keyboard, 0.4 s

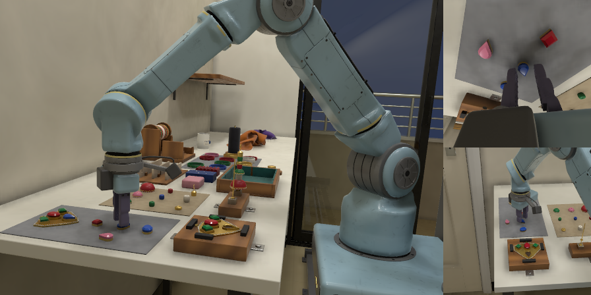R -167 230 641, 1 100 1, -53 0 85, 23. Camera 253, 1 14 99, 100 -5 0

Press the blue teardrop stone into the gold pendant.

> a1 f6 w1
